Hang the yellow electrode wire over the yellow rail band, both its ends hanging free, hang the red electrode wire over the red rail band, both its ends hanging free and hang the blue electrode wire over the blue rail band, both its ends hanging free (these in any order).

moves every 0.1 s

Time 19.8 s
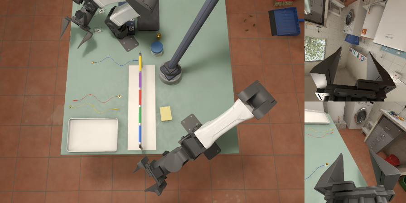C577 R410729368445536425420451535075 L486730231419525447555502416075

hold
R500497499501499501500
R500492498503498501500
R500482496507496503500
R500468494512493506496
R499455492518490509500
R501448490522488509500
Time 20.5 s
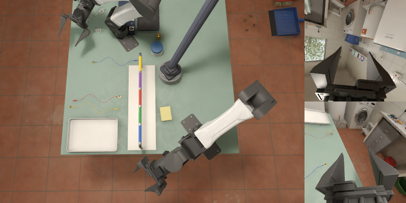C577 R409722367446538425422444528071 L486730231419525447555502416075

R504448487525487508500
R507452485526487506494
R509459483527487506500
R510467483527488505494
R509477482528488504500
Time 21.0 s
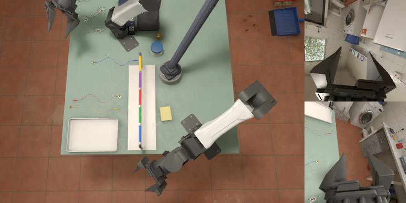C577 R409700360451549428431428498059 L486730231419525447555502416075

R507484480528489505494
R505490478529489506500
R502497477529490507495
R500500476530491509500
R497502476530492510494
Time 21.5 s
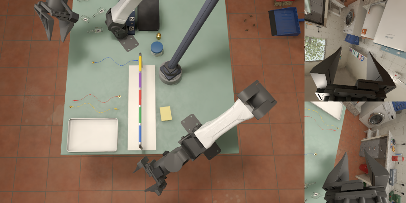C577 R412693349459564435442427466048 L486730231419525447555502416075

R495502477530492511500
R493501477529493512494
R493501478529492513500
R493502478529492513494
R495505479530491513500
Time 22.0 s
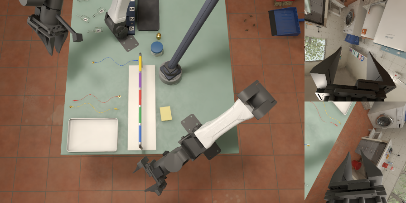C577 R413692337458575448458434438030 L486730231419525447555502416075

R495510480530491513500
R496520481530490514500
R496531482530489514497
R496543483530488514500
R494552483530488514500
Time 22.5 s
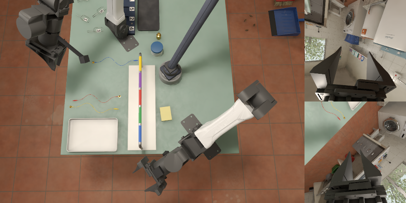C577 R413698326454582465477451416027 L486730231419525447555502416075

R493560481529487514500
R492569479528487515500
R492576477527486515500
R491579475526486516497
R491575476523486515500
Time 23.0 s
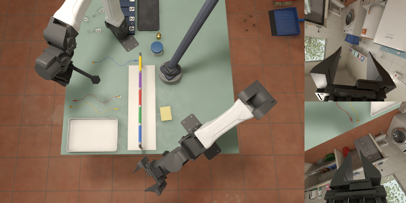C577 R414722320448584485496480402024 L486730231419525447555502416075

R490571477519488515500
R490565481514490513500
R491558485509493510500
R492547489505495508500
R493535491
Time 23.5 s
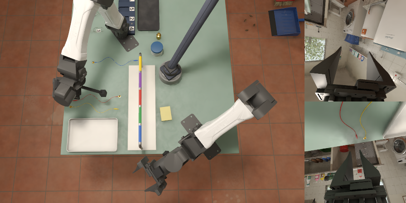C577 R413745315442581495508500400024 L486730231419525447555502416075

R494523493
R496515494
hold
R498508496
hold
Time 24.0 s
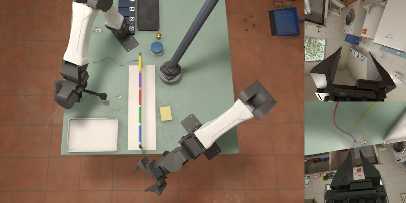C577 R411749313439579493509498400024 L486730231419525447555502416075

hold
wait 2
R501512501
R502517501503498502500
R502521500504498503500
R503524500
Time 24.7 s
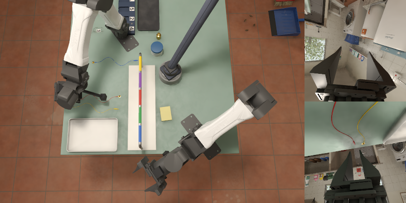C577 R411751312439579493509498400024 L486730231419525447555502416075

R502524499
R501521499
R500518499
R500516499
hold
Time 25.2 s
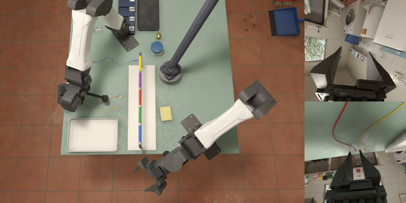C577 R412756312438578494510500401024 L486730231419525447555502416075

hold
R500512500
R500513500
R500513500502499501476
hold
hold
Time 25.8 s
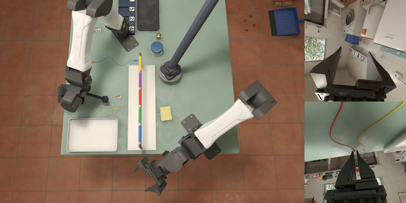C577 R411756311437577493510499401004 L486730231419525447555502416075

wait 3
R502507503502498500500
R503499503502497500500
R504485502501495499500
R508470501500493499500
R516456499498487500500
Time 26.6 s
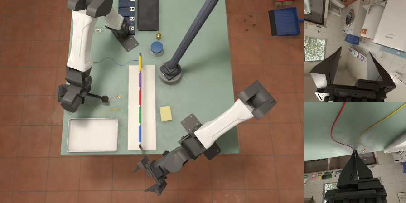C577 R411756312437578493512500401003 L486730231419525447555502416075

R526443496495482501500
R537436491492476502500
R546438490492472503500
R552446493494470504500
R554454498496469504500
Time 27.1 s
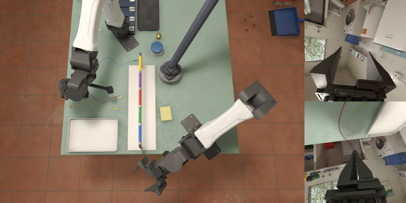C577 R421734308438572470534490406003 L486730231419525447555502416075

R554459502498469504500
R552458504498469504500
R552455504497469505500
R552453504496469505500
R554450503495469504500
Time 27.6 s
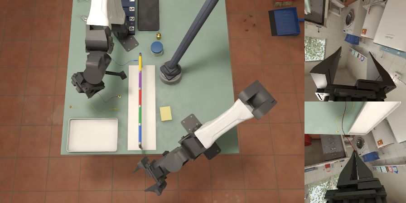C577 R440718306448566445563486424003 L486730231419525447555502416075

R554446501494469504500
R554440497493469503500
R554435495492469502500
R556433496492468501500
R557433497492468500500
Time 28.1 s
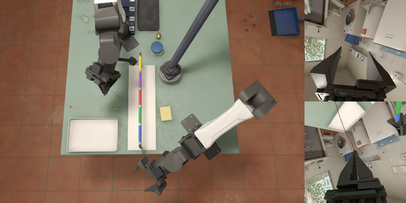C577 R458699304469558425585482451003 L486730231419525447555502416075

R557433500492468500500
R557433501493468500500
R557436502494469500500
R557442501495469500500
R556451502497470500500
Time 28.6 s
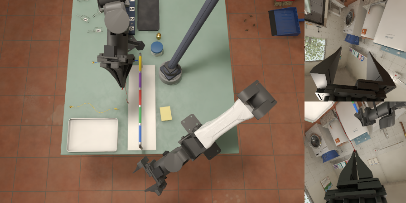C577 R477671302497545411596475485003 L486730231419525447555502416075

R553459504498472501500
R548465505499474501500
R542470505499477501500
R536476505500481501500
R530482504501484502500
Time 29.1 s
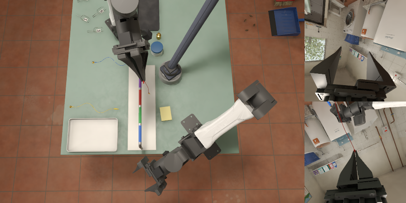C577 R492654301522537410596473512003 L486730231419525447555502416075

R524490504502487502500
R518496504502490502500
R512502504
hold
hold
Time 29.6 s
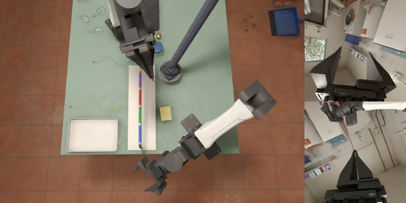C577 R497650302530537412594474521003 L486730231419525447555502416075

hold
R505503502
hold
hold
hold
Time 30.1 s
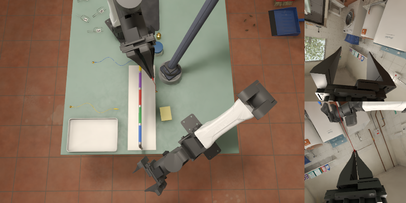C577 R497650302530537412594474522003 L486730231419525447555502416075

hold
hold
R505506501502496502500
R505510501503494502500
R504519501505491502500
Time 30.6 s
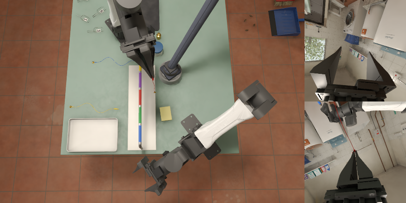C577 R498651302531537412594474522003 L486730231419525447555502416075

R503529500507488502500
R502544499510483503500
R500552499510480503500
R500553501509476502500
R501552503508473501500
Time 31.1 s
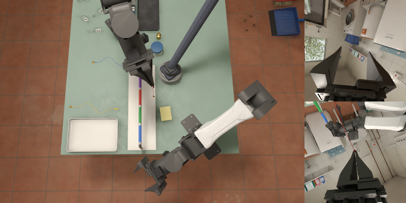C577 R497667301541551424591473531003 L486730231419525447555502416075

R498552504507473500500
R492552502507477500500
R482552500506484501500
R472550498506493503500
R462547496505502504500
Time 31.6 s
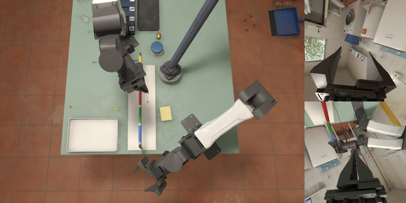C577 R492687302553561441584469544003 L486730231419525447555502416075

R455543495504509506500
R453540495503510506500
R456538495502509506500
R463537495500505506500
R471539495499500505500
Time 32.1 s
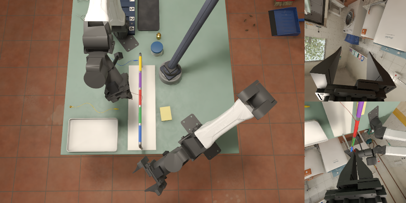C577 R478705302544570444590469532003 L486730231419525447555502416075

R480541495499494504500
R487543495499488503500
R492546494500484502500
R497551493501481500500
R498554494502480499500
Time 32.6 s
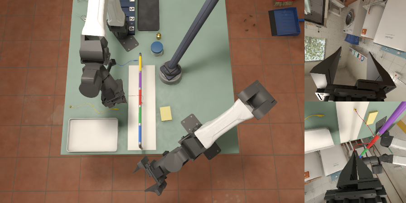C577 R472719301545573449588472538003 L486730231419525447555502416075

R499552496502480499500
R500544497501482499500
R501537497500484499500
R501529498499487499500
R501522499499490498500
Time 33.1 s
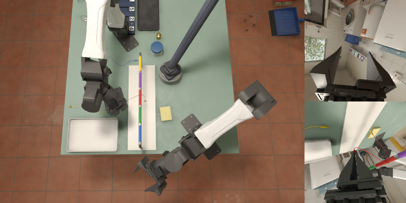C577 R473734301554575462580470552003 L486730231419525447555502416075

R500516499
R499512499
hold
hold
hold
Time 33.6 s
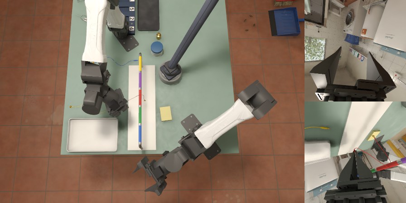C577 R473736301556575464577470557003 L486730231419525447555502416075

hold
hold
hold
hold
hold
